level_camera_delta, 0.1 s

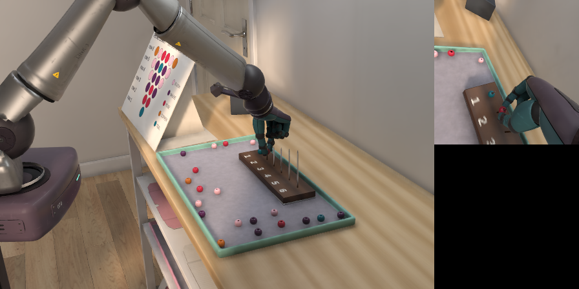R 97 540 1244, 0 100 0, 54 0 84, 3, tips 15 34 124, 15 61 125, 7 45 63, -10 43 56, -22 42 51. Camera 598, -2 39 92, 100 5 0

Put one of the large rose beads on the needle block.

R500507500500500500497t500509497i501492497m500500500r500500500l500500500
